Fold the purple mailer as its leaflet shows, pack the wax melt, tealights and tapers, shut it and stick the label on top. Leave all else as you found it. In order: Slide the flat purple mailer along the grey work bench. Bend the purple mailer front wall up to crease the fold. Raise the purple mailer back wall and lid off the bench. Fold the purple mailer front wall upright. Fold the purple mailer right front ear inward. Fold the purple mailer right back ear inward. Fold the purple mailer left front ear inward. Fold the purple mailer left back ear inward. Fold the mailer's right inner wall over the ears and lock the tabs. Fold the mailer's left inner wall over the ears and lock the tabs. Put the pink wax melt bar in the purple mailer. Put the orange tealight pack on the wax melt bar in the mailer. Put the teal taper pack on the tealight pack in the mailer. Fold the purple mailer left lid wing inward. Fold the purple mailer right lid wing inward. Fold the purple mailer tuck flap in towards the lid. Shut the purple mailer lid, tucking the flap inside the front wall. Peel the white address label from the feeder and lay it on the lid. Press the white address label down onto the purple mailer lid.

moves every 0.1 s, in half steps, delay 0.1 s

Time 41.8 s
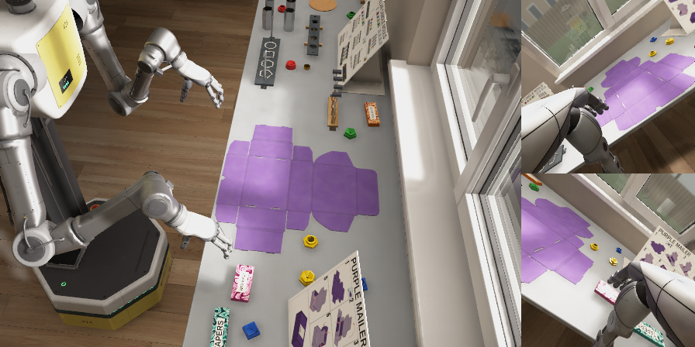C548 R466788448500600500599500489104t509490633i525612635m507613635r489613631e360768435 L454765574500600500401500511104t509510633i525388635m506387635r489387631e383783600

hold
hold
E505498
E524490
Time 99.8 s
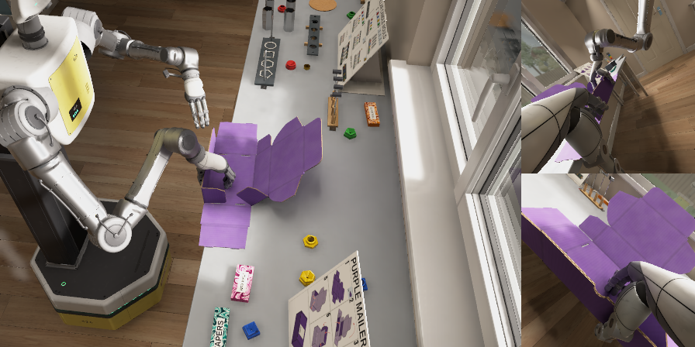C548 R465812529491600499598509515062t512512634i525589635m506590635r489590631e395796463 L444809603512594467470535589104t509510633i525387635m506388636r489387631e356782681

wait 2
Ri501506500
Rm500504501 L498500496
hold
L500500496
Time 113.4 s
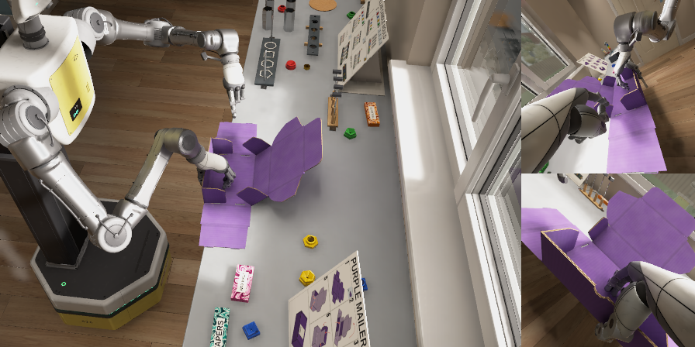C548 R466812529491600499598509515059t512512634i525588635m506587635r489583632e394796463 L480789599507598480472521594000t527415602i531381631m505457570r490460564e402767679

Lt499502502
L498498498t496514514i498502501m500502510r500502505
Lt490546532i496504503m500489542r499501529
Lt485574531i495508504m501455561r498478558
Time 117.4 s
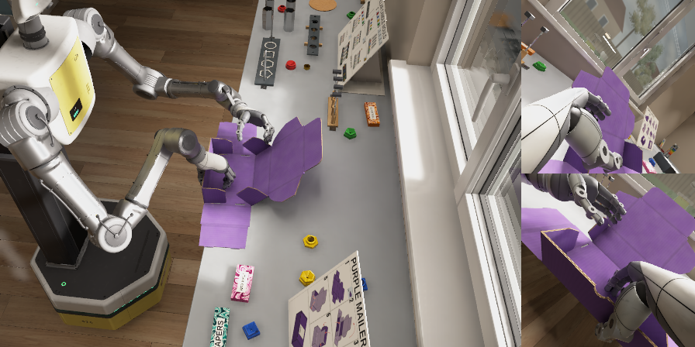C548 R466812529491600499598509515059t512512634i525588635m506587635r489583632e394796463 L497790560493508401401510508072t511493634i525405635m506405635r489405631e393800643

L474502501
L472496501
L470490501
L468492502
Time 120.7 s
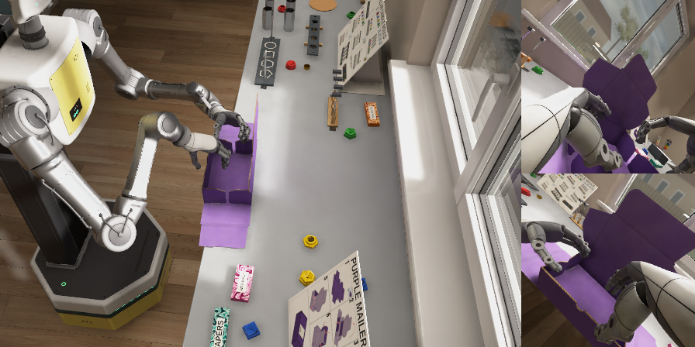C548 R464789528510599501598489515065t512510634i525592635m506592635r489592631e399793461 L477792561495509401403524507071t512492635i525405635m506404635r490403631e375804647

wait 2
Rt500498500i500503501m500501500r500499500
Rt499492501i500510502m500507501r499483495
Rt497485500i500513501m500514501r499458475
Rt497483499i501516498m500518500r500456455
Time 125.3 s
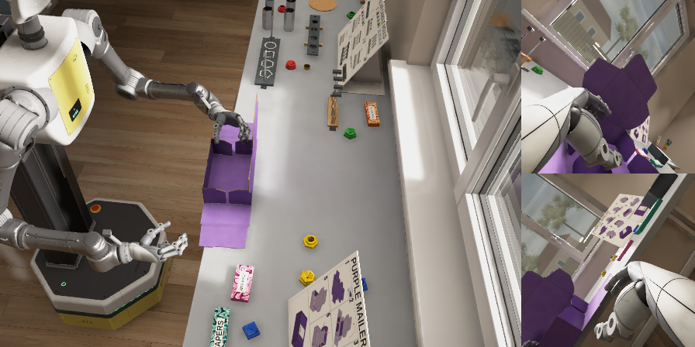C548 R438818479568492573573499432063t512511634i525590635m506590635r489543571e303803477 L477792561495509401403525507071t512491635i525405635m506404635r490403631e375804647

R572516494e564518459
R546500495
R514498500 L498504500
hold
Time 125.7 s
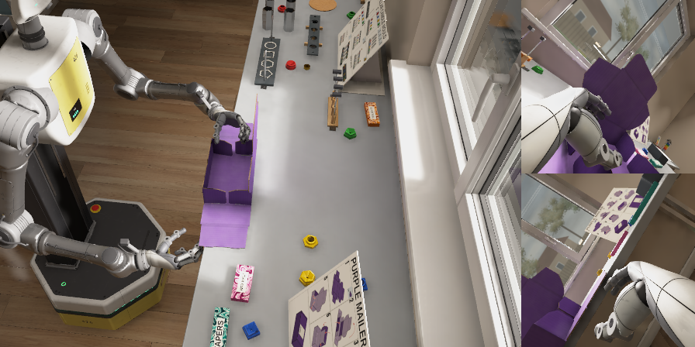C548 R450824479568489572573500432063t512511634i525590635m506590635r489543571e315808475 L477792561495509401403524507070t512491635i525405635m506404635r490403631e375804647

hold
hold
R500468500
R502438500498500498500
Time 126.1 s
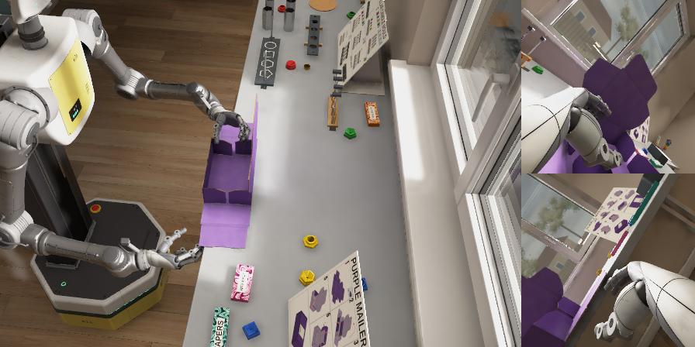C548 R450824479568489572573500431063t512511634i525590635m506590635r489543571e314807473 L477792561495509401403524507070t512491635i525405635m506404635r490403631e375804647

R504436500491496493500
R504454500482492486500
R506466501476490481500
R506472501474488479500
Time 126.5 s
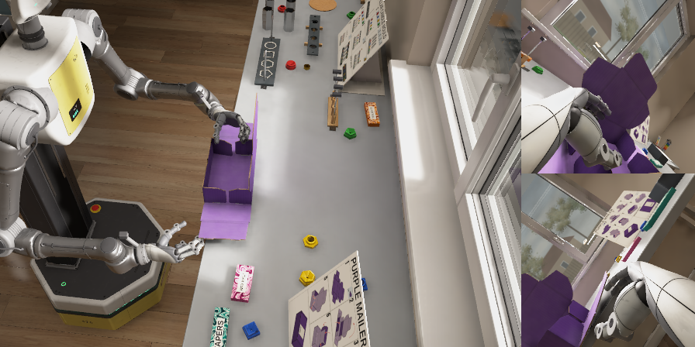C548 R451812479565492576575489435063t512511634i525590635m506590635r489543571e315806469 L477792561495509401403524507070t512491635i525405635m506404635r490403631e375804647

R506474501471488477500
R506476501471488477500
R508478503471488477500i501500500
R509480505472488479500
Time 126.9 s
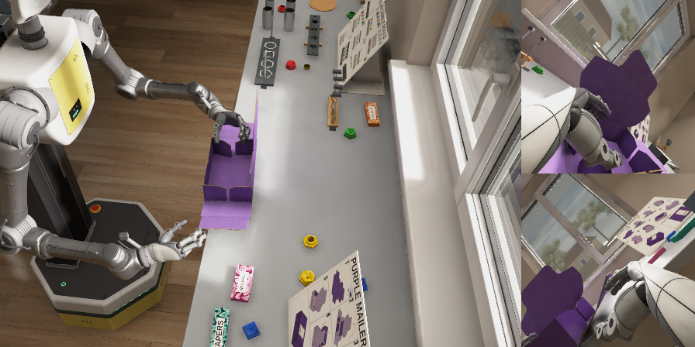C548 R452808479557498582576465446063t512511634i525591635m506590635r489543571e321809471 L477792561495509401403524507070t512491635i525405635m506404635r490403631e375804647

R509478505472488479500
R509480505472488479500e532502480
R509478505471488477500e534500478
R509480507471488477500
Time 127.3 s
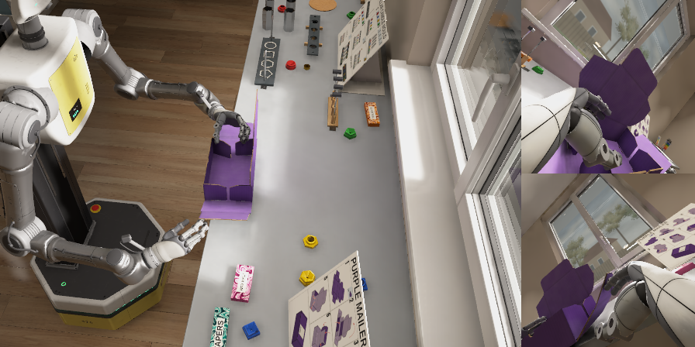C548 R453804480552506585574446459063t512511634i526591635m506590635r489543571e326809469 L477792561495509401403524507070t512491635i525405635m506404635r490403631e375804647

R509480509472488479500
R509478511472488479500
R509478511472488479500
R509480511472488479500
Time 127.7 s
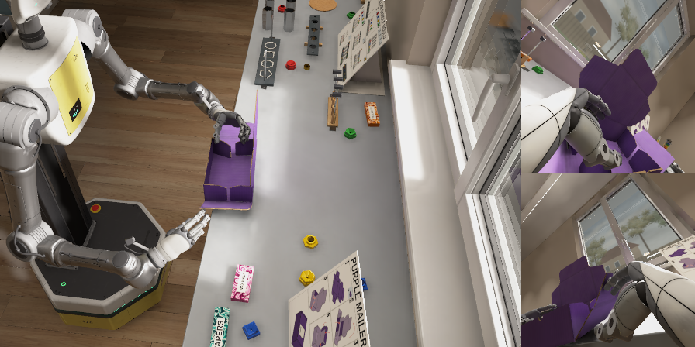C548 R455800482546518587565426481063t512511634i526590635m506590635r489543571e335809464 L477792561495509401403524507070t512491635i525405635m506404635r490403631e375804647

R509480513472488479500
R510480515472488479500
R512480517471488477500
R512482517471488477500i500501500
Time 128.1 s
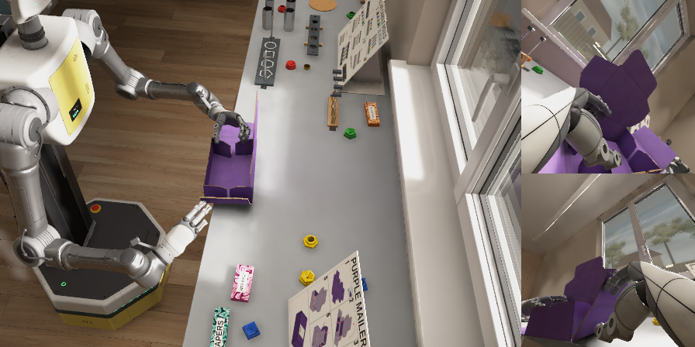C548 R457797485542529586553415503063t512511634i526590635m506590635r489543571e342808459 L477792561495509401403524507070t512491635i525405635m506404635r490403631e375804647

R510482517472488479500
R510482517472488479500
R510482519472490479500
R510484521472490479500
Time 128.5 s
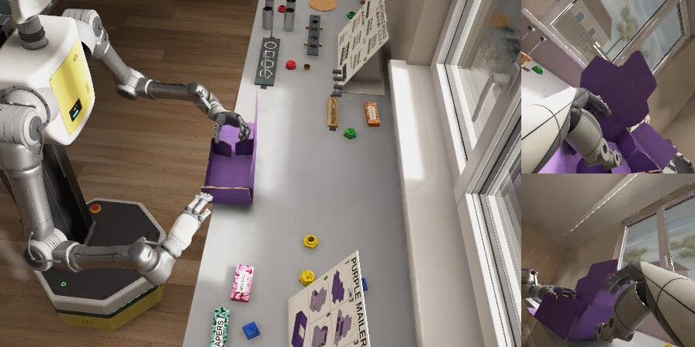C548 R460794488540540582538411525063t512511634i526590635m506590635r489543571e349806455 L477792561495509401403524507070t512491635i525405635m506404635r490403631e375804647

R511486523472488479500
R511486523472488479500
R511488523472488479500i500502501
R511486523472488479500
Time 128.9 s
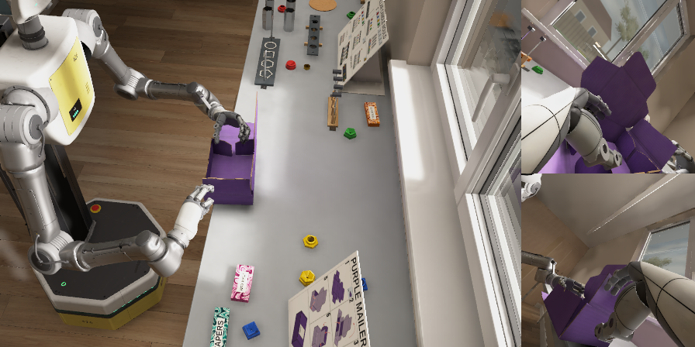C548 R462792492541549577524413543063t512511634i526590635m506590635r489543571e354805452 L477792561495509401403524507070t512491635i525405635m506404635r490403631e375804647

R511486523472488479500
R511486527472488481500
R511488543471488491500i500501499
R511492561470488501500
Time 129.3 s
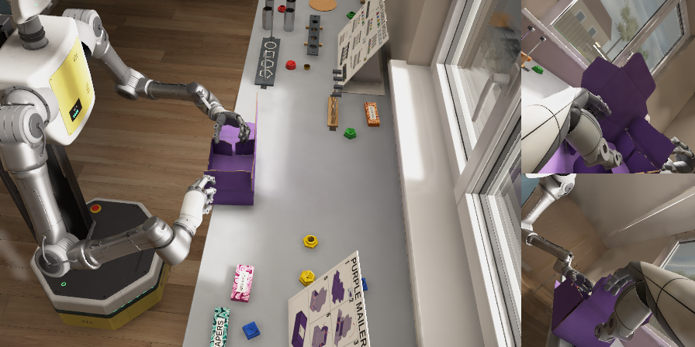C548 R464790496542558570506421561063t512511634i526591636m506590635r489543571e361802448 L477792561495509401403524507070t512491635i525405635m506404635r490403631e375804647

R509502565468488505500
R507516560469488507500i500502500
R505532550469488507500i500503500
R506538538470488505500
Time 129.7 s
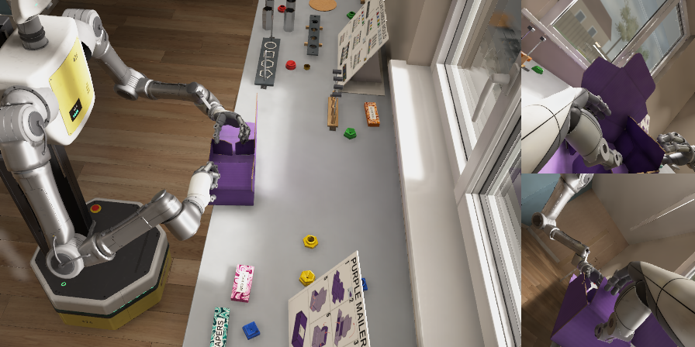C548 R466792509534575557501439579063t512511634i525590635m506590635r489543571e373797445 L477792561495509401403524507070t512491635i525405635m506404635r490403631e375804647

R504528522480492504500i500502500
hold
hold
Ri500499500
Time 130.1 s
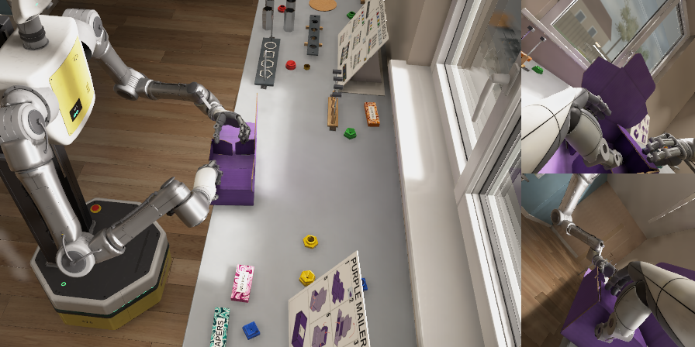C548 R467797513529582550499448586064t512511634i525593635m506590635r489543571e377796445 L477792561495509401403524507070t512491635i525405635m506404635r490403631e375804647

Ri501499500
R500500502498500500500t500501500i501498500m500498500
R500500502494498501500t501504500i500495500m500495500
R502502502488496503500i500494500
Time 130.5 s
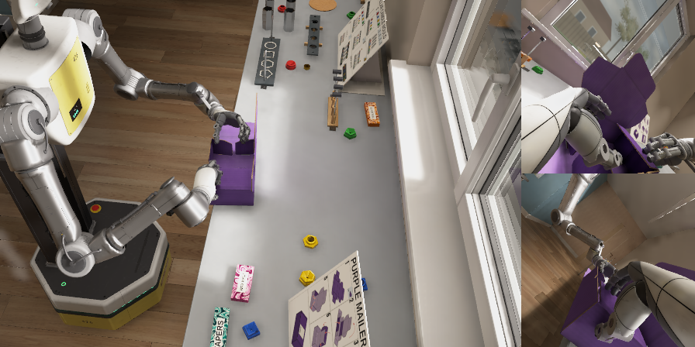C548 R467797513529582549499449586063t512511634i526592635m506590635r489543571e377795445 L477792561495509401403524507070t512491635i525405635m506404635r490403631e375804647

R502504500487496506500t500499500m501495500
R502504500487498507500t500499500i500495500m501495500
R500504500487500506500t500501500i500499500m501500500
R500504500487502506500t500508499i500498500m500498499r500500499
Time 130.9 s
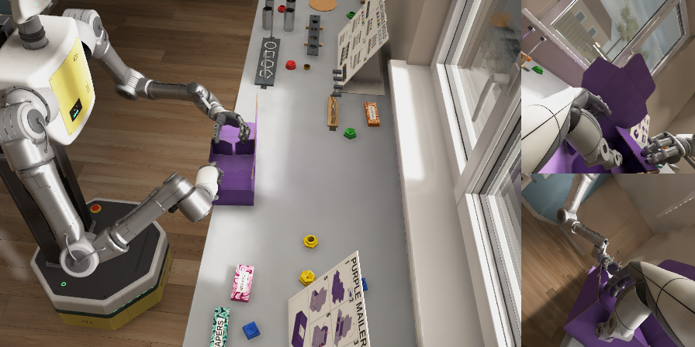C548 R467798512524587542499457590058t512512634i525587635m507584635r489543571e381793443 L477792561495509401403524507070t512491635i525405635m506404635r490403631e375804647

R500502500489502505500t500508499r500500498
R500502502489500505500t500506500r500500497
R500502502489500505500t500506500i500496500m500495500
R500502500489500505500t500506500
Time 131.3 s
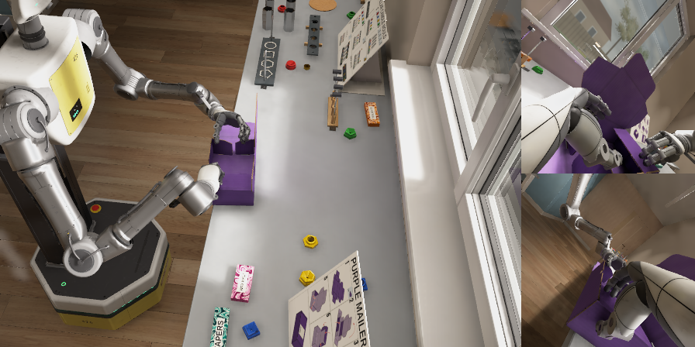C548 R468799512521591534501465594053t513517634i526587635m507584635r489543569e384791442 L477792561495509401403524507070t512491635i525405635m506404635r490403631e375804647

R500502500490500505500t500506500i500496500m500495500
R500502500490500505500t500506499i500496500m500495499
R500504500490500505500t500506499m500495499
R500504500490500505500t500506499i500497500m500494499
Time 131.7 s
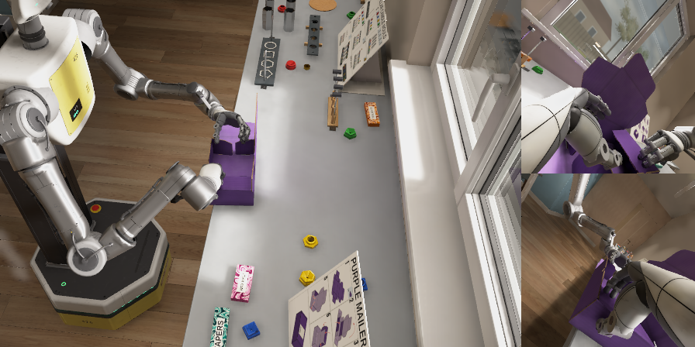C548 R468800512518594528502472596046t514520634i526583635m507582635r489543568e387789441 L477792561495509401403524507070t512491635i525405635m506404635r490403631e375804647

R500502500490500503500t499505500
R500502498490500503500t499505500i500497500
R500504498492500505500t499505499m499494499
R500504498492500505500t499505499i500497499
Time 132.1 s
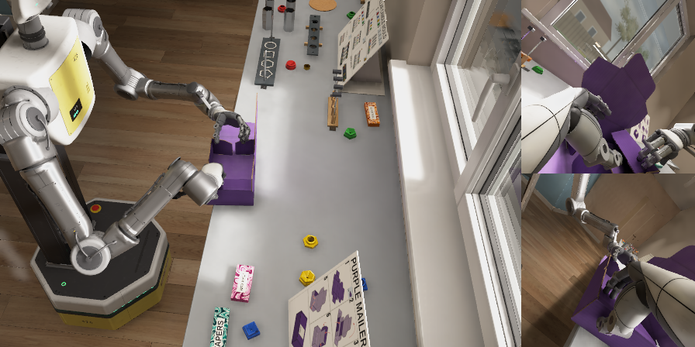C548 R468801511515597521503478598042t514523634i526581635m507580635r489543568e390787441 L477792561495509401403524507070t512491635i525405635m506404635r490403631e375804647

R500502498492500505500t499505499i500496499m500493499
R500502500492500505500t500505500m500495500
R500502500490498505500t500504499
R498502498490498503500t500504499i499499500
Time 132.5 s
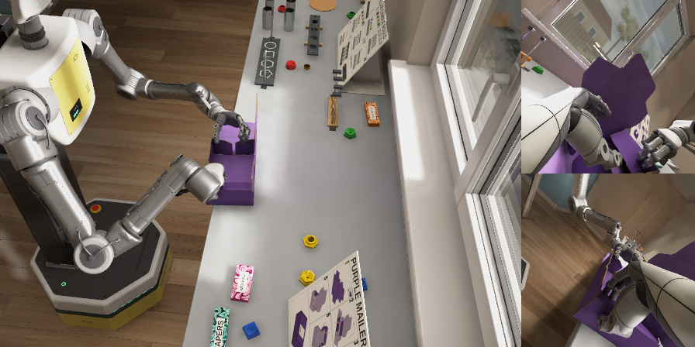C548 R468801511512598516503483599036t514525634i526578635m507577635r489543568e393785441 L477792561495509401403524507070t512491635i525405635m506404635r490403631e375804647

R500502498490500503500t500503499
R500502498490502505500t500503500
R500502498490502505500t499502500
R500502498492500505500t499501500
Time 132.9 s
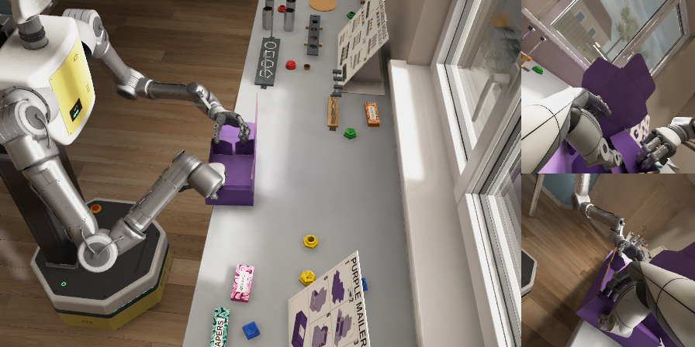C548 R468802510508599509504490599034t515527633i525577635m507577635r489543568e395783441 L477792561495509401403524507070t512491635i525405635m506404635r490403631e375804647

R500502498492500503500t499501500m500497499
R500502498492500503500t499501500
R500502498492500505500t499501500
R500500496492500505500t499500500
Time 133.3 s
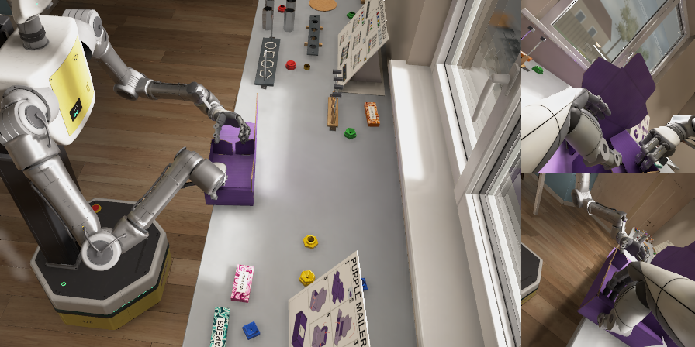C548 R468802510506600504504495600033t515528633i525577635m507577635r489543568e398782441 L477792561495509401403524507070t512491635i525405635m506404635r490403631e375804647

R500500496492500503500t499500500
R500500496492502501500t499500500
R500502496494502501500t499500500
R500500496494500501500t499500500
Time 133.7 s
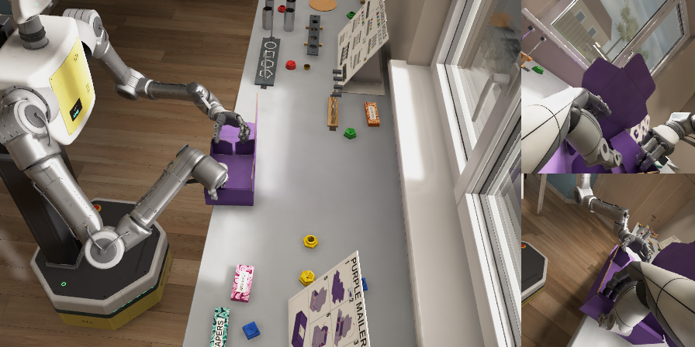C548 R468802509504600499504501600033t515528633i525577635m507578635r489543568e399781441 L477792561495509401403524507070t512490635i525405635m506404635r490403631e375804647

R500500496t499500500
R500500496496500500500t499500500
Rt499500500
Rt500503500i500497500m500494499
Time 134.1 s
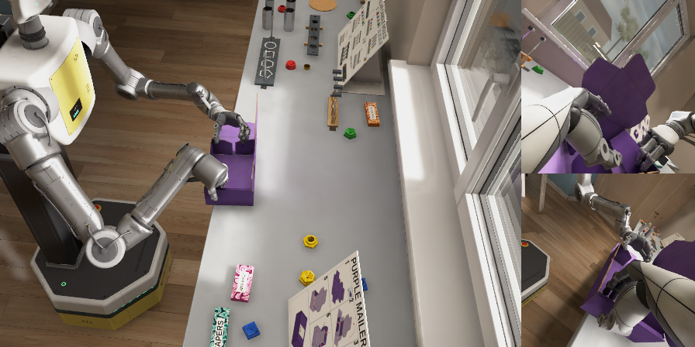C548 R468802509503600496504504600034t515528633i525578635m507578635r489543568e400780441 L477792561495509401403524507070t512490635i525405635m506404635r490403631e375804647

Rt500503500
Rt500503500m500494499
Rt500502500i500497500m500493499
Ri500497500
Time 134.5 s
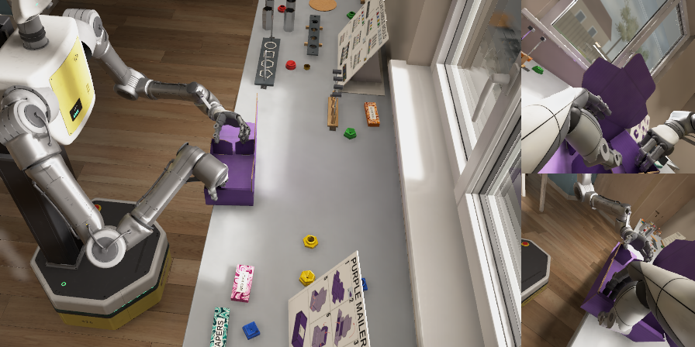C548 R468803509503600496504504600030t515531633i525576635m507576635r489543568e400780441 L477792561495509401403524507070t512490635i525405635m506404635r490403631e375804647

Rt500502500i500496500m500493499
Rt500502499
Rt499501499
Rt499501499
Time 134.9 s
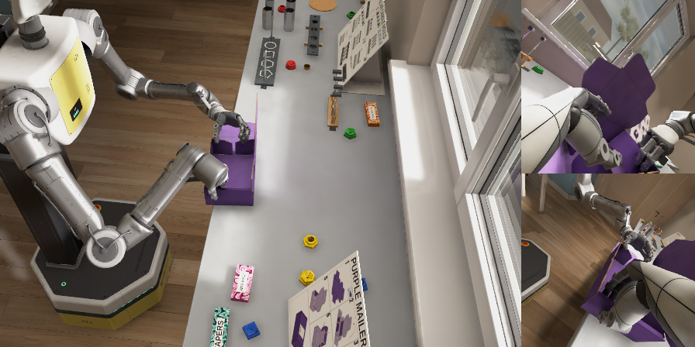C548 R468803509503600496504504600025t516533633i525574635m507574636r489543568e400780441 L477792561495509401403524507070t512490635i525405635m506404635r490403631e375804647

Rt499500500
Rt499500500
R498498500t499500500 L498498500500500500500
Rt499500500
Rt500503500i500497499m499494498
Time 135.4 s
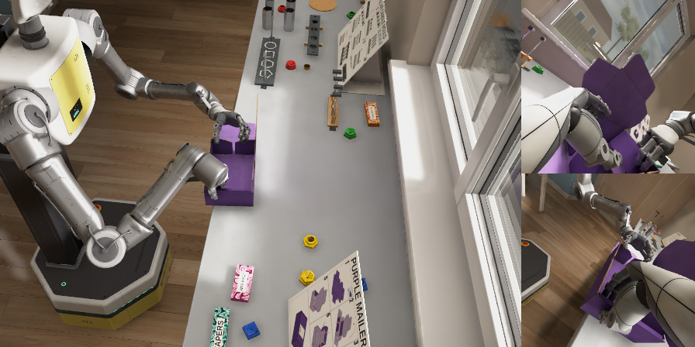C548 R468803509503600496504504600025t516532633i525573635m507573636r489543568e400780441 L477792561495509401403524507071t512491635i525405635m506404635r489403631e375804647

Rt500505499r500501499
Rt500506499i500497499m500494498
Rt500507498i500497500m500493498r500501498 L500502500
R498498496t500508498 L500504500500500498500
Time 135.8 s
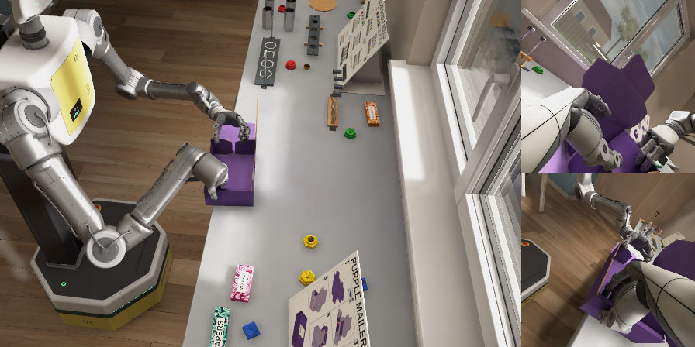C548 R468802509503600496504504600022t516533633i525571635m507571635r489544567e400780441 L477792561495509401403524507071t512492635i525405635m506404635r489403631e374804647

Rt500509498i499496500m500493498r500500498 L498506500
R500498496t500510498i499495499m500492498
R500498498t500511497i499494498m499491497r500500498 L500506500
Rt500512497i500493498m499491497
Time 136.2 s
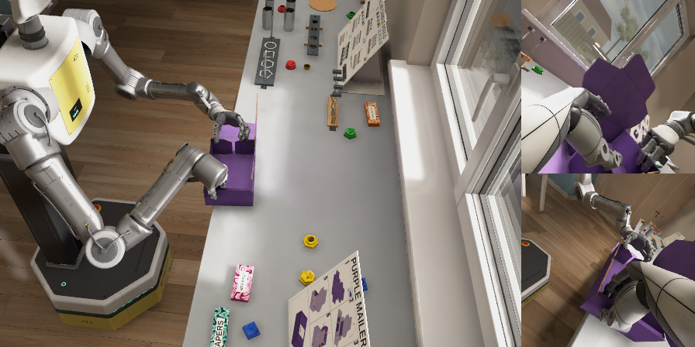C548 R468802508503600496504504600017t516536633i525569635m507569635r489544565e400780441 L477792561495509401403524507071t512491635i525405635m506404635r489403631e374804647

Rt500512496m499491497r500501499
Rt500513496m500491497r500501499
Rt500515495i499494499m500490497
Rt500516494i499493498m500489496r500500499
Rt501518494i499492498r500500499
Rt501519493i499491497m499488495r500500499
Rt501521493m499487495r500501499
Rt501522491i498490497r500501499
Rt501523491m499486494r500501498
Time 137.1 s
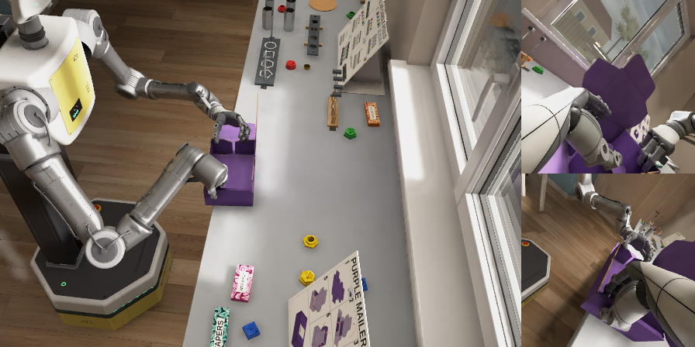C548 R468802508503600496504504600014t516537633i525567635m507567636r489547561e400780441 L477792561495509401403524507070t512491635i525405635m506404635r489403631e375804647

Rt501523491
Rt501523491
Rt501523491
Rt501523491
Rt501523491
Rt501523491
R500498500504500502500t501523491
R499494494515500504500t501523491
R499494492527500505500t501525490i499490497m499486494
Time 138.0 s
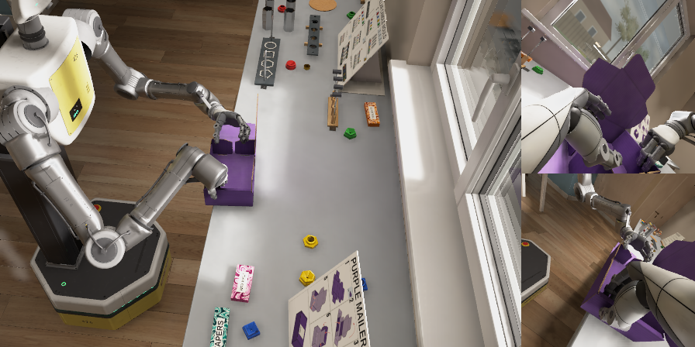C548 R468802508503600497504502600013t516537633i525567635m507567636r489547560e400780441 L477792561495509401403524507070t512491635i525405635m506404635r489403631e375804647

R499496490532500502500t501528488i499487496m499483493
R499500490534500500500t502530486i498485495m498481491
R499500492534500498500t502530485i497483493m498479489
R499500494528500499500t501525488i497484494m498480490
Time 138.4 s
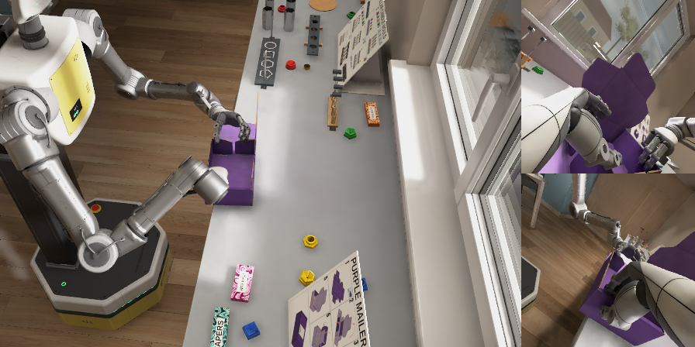C548 R468802507501598518504482598011t517541632i526568636m508568637r489547560e395783440 L477792561495509401403524507070t512491635i525405635m506404635r489403631e375804647

Rt501527487i498482493m498478489
R500498502506500499500t500526487
Rt500526488m499479489
R498500502t500527487i497485494
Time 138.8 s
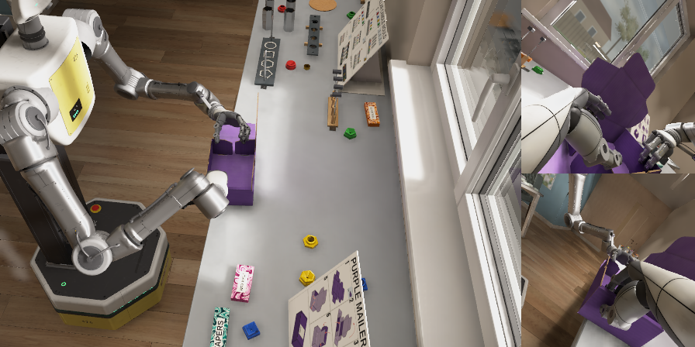C548 R468802507501595531503469595006t517542631i526565635m504564636r489547560e391785440 L477792561495509401403524507070t512490635i525405635m506404635r489403631e375804647

R498500502t500528487
R498500504494502501500t499522491i498490497m500486493
R499498506482502500500t497514495i499494498m500490495r500500499 Li500499500
R499498510472500499500t496509497i500497499m500492496
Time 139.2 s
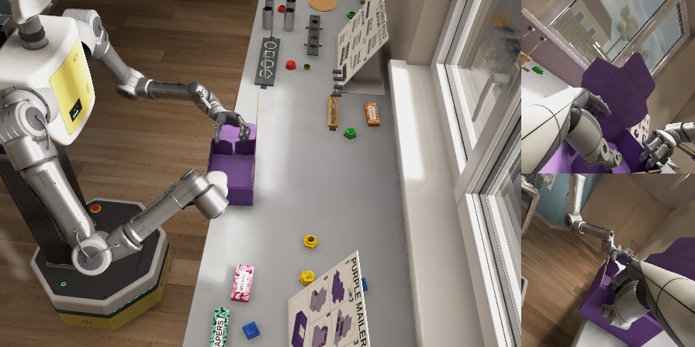C548 R468802507501596528504472596004t518543631i525563634m506563635r489547560e392784439 L477792561495509401403524508070t512490635i525405635m506404635r489403631e375804647

R499498512468500498500t495505499i500499500m500495498
R499500512468502498500t495504499i500501500m500496498
R499500510468502498500t495503499i500502501m501498499
R497500510472500499500t496503499i500501500m501499500r500500501
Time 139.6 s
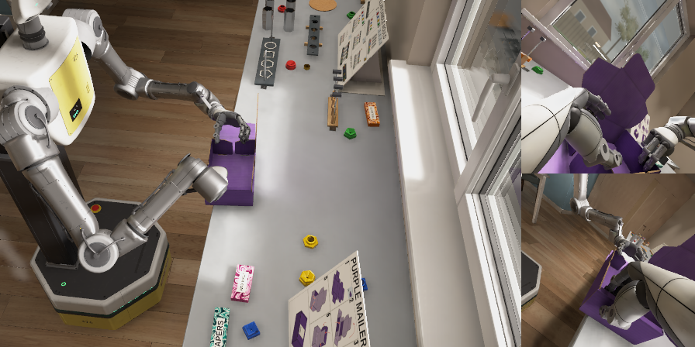C548 R468802507503600509504491599007t517540633i525563634m506562635r489547559e397781439 L477792561495509401403524507070t512490635i525404635m506404635r489403631e375804647

R499498506484500498500t497502499
R498498504494500499500t497502499m499500500r500499502
Rt498503499r500499502
Rt498503500r500499503
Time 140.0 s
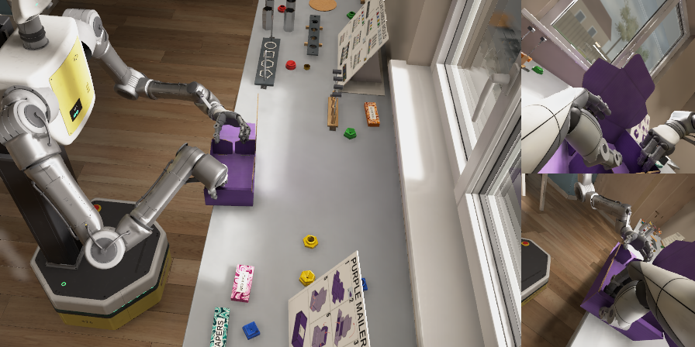C548 R468802508504600496504504600009t517538633i525564634m507562635r489546561e400779440 L477792561495509401403524507070t512490635i525404635m506404635r489403631e375804647

Rm500498500r500499503
Rt500506499i500499500m500497499
Rt501511496i500496499m500494497
Rt501516494i499494498m500493496r500501498
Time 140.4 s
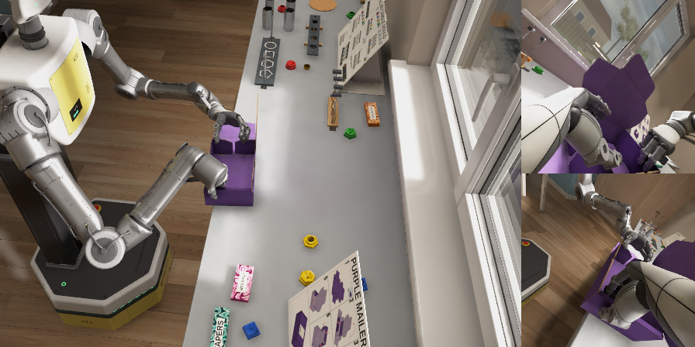C548 R468802508504600496504504600008t516538634i525563634m506561635r489545564e400779440 L477792561495509401403524507070t512490635i525404635m506404635r489403631e375804647

Rt502518493i499493498m500492496
R500498500504500502500t502521492i499493498m499490496r500501497
R500494496517500504500t502525490i499492497m499489495
R499494492527500505500t502525490
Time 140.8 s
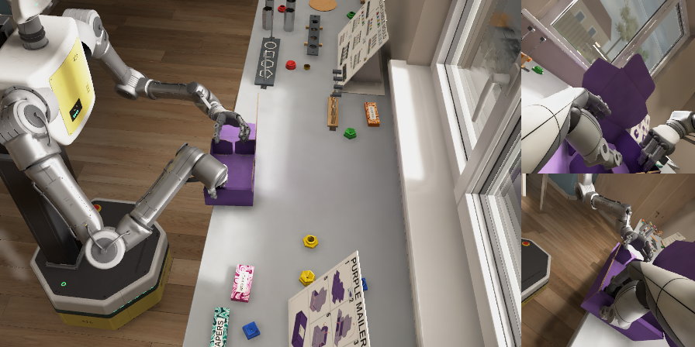C548 R468802508503600498504502600005t517539633i525560634m506560634r489546562e399779440 L477792561495509401403524507070t512490635i525404635m506404635r489403631e375804647

R499496492532500502500t502526488i498491496m499488493e474522501
R499500492532500500500t503528487i498488495m499485492e470526505
R499500494534500500500t503530485i497486494m499483491r500501499
R499500494528500499500t503529485m499482490
